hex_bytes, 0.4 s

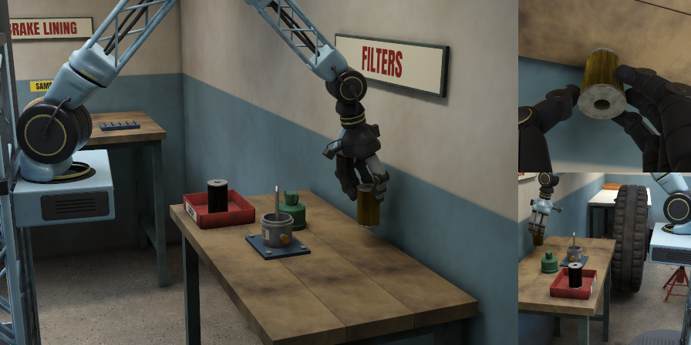R 268 470 1559, 24 96 13, -49 1 87, 53, tips 0 -41 176, 30 21 178, 0 35 178, -30 18 178. Camera 616, 0 26 96, 100 0 0

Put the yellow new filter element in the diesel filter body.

A7099342D84F800934C05800800800800800800800800800800800800
